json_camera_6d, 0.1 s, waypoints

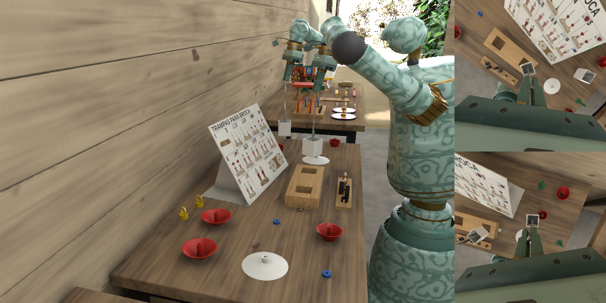R 259 -320 1633, -22 94 27, -19 -31 93, 5. L 326 -230 1366, -22 93 29, -14 -33 93, 5. Base. Camera 1344, -2 -94 -33
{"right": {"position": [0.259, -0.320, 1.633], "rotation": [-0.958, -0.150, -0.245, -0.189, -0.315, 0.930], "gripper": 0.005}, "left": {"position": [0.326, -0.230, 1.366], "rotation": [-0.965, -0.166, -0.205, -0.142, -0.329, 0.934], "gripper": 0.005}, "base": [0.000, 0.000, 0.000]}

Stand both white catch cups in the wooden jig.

{"right": {"position": [0.258, -0.320, 1.633], "rotation": [-0.958, -0.155, -0.240, -0.182, -0.316, 0.931], "gripper": 0.000}, "left": {"position": [0.325, -0.231, 1.367], "rotation": [-0.965, -0.166, -0.205, -0.142, -0.329, 0.934], "gripper": 0.000}, "base": [0.000, 0.000, 0.000]}
